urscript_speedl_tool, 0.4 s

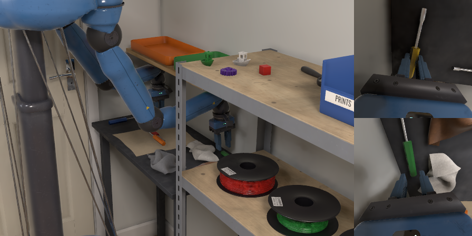R 188 851 1885, 9 99 5, -89 11 -45, 35. L -91 883 2359, 1 100 1, -88 2 -48, 20. Base. Camera 899, 0 36 93, 100 0 0

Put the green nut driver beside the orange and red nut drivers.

speedl(in_tool([0.002, 0.001, 0.008, -0.04, -0.01, 0.00]), a=5) # right
rq_move(161) # right
speedl(in_tool([0.000, 0.000, 0.000, 0.00, 0.00, 0.00]), a=5) # left
rq_move(255) # left
set_base([0.000, 0.000, 0.000])
